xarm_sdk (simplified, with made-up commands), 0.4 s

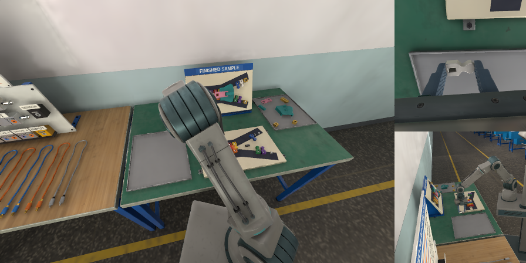R 475 347 71, 0 0 -100, -89 -45 0, 43. Base. Head 12 49. Camera 0 167 668, 65 14 -75, 21 -98 0
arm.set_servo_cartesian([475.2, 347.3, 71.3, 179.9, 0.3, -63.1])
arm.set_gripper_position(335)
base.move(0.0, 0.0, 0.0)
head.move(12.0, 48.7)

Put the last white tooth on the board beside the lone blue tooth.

arm.set_servo_cartesian([507.8, 233.0, 79.5, 180.1, 0.4, -59.1])
arm.set_gripper_position(258)
